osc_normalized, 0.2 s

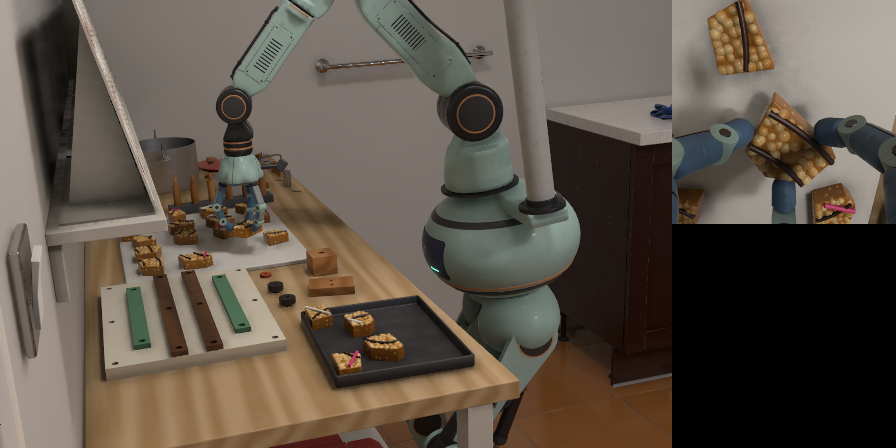R 461 -49 923, 0 0 -100, 42 91 0, 47, tips 0 -32 146, 28 16 146, -26 15 146. Base. Camera 566 1704 1418, -16 -95 -28, -98 19 -6

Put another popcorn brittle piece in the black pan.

[-0.122, 0.270, 0.037, 0.000, 0.003, 0.098, 0.55, 0.000, 0.000, 0.000, 0.000, 0.000, 0.000, 0.000, 0.000, 0.000, 0.000, 0.000, 0.000]
